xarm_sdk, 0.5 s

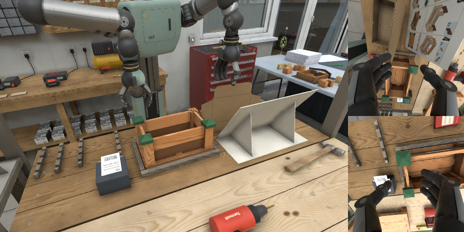R 393 -297 1127, 0 1 -100, 31 95 1, 64, tips 0 -41 145, 23 40 146, 0 41 147, -23 40 146. L 554 73 1188, 1 0 -100, 98 -20 1, 63, tips 0 41 145, 23 -40 147, 0 -40 147, -23 -40 147. Base. Camera 1097 -586 1498, -71 48 -51, 58 81 -4
right.set_servo_cartesian([393.2, -297.2, 1126.7, 179.6, 0.0, 161.8])
right.set_gripper_position(433)
right.move_thumb(0.0, -41.3, 144.6)
right.move_index(23.0, 40.3, 146.4)
right.move_middle(0.0, 40.6, 146.6)
right.move_ring(-23.0, 39.8, 146.2)
left.set_servo_cartesian([553.5, 73.4, 1188.0, 179.6, 0.2, 78.7])
left.set_gripper_position(428)
left.move_thumb(0.0, 41.2, 144.9)
left.move_index(23.0, -39.9, 146.8)
left.move_middle(0.0, -39.9, 146.8)
left.move_ring(-23.0, -39.9, 146.8)
base.move(0.0, 0.0, 0.0)

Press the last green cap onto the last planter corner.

right.set_servo_cartesian([393.5, -296.5, 1127.0, 179.7, 0.0, 161.8])
right.move_thumb(0.0, -41.7, 144.6)
right.move_index(23.0, 40.2, 146.4)
right.move_middle(0.0, 40.3, 146.6)
right.move_ring(-23.0, 40.2, 146.3)
left.set_servo_cartesian([522.0, 218.5, 1192.4, 180.2, 0.1, 82.2])
left.set_gripper_position(430)
left.move_thumb(0.0, 41.4, 144.9)
left.move_index(23.0, -40.6, 146.8)
left.move_middle(0.0, -40.6, 146.8)
left.move_ring(-23.0, -40.6, 146.8)
base.move(0.0, -0.1, 0.0)
